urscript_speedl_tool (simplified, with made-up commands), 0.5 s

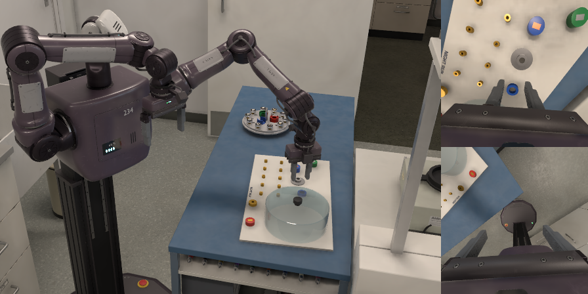R -147 736 1308, 0 100 0, -71 0 -71, 110. L 284 1010 1512, -1 100 1, 97 0 24, 39. Base. Camera 1952, 1 51 86, 100 -1 0

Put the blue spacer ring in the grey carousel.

right: speedl(in_tool([0.000, 0.000, 0.000, 0.00, 0.00, 0.00]), a=5)
right: rq_move(0)
left: speedl(in_tool([-0.057, -0.004, 0.016, 0.00, 0.00, 0.00]), a=5)
left: rq_move(164)
set_base([0.000, 0.000, 0.000])
